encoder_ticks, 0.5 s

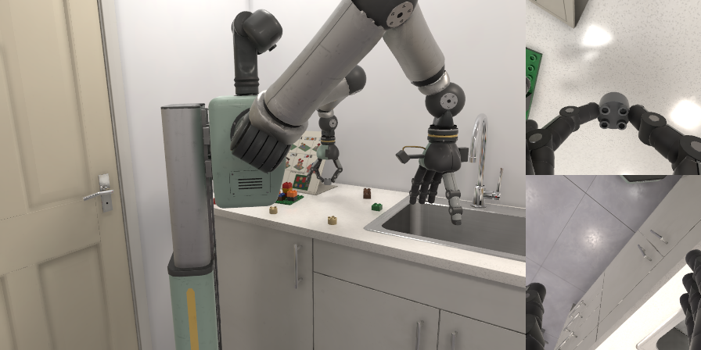R joints -32 144 40 120 -60 33 73, 462 -232 198, 0 0 -100, 0 100 0, 126, tips 0 -75 145, 23 74 147, 0 74 147, -23 74 147. L joints 112 -4 105 112 69 16 -36, 389 517 93, -1 0 -100, 96 -30 -1, 24, tips 0 22 144, 23 -81 143, 0 -20 145, -23 -81 143. Torso joints 759. Base. Camera 24 -1033 468, 6 97 -22, 100 -7 -3
1678,3691,2506,3414,1371,2425,2883,126,0,-75,145,23,74,147,0,74,147,-23,74,147,3326,2004,3240,3324,2833,2230,1643,24,0,22,144,23,-81,143,0,-20,145,-23,-81,143,759,0,0,2048

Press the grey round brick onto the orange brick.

1677,3692,2506,3414,1372,2424,2883,126,0,-75,145,23,74,147,0,74,147,-23,74,147,3349,2071,3158,3524,2815,2198,1173,10,0,-3,132,23,-79,144,0,18,125,-23,-78,145,760,0,0,2048
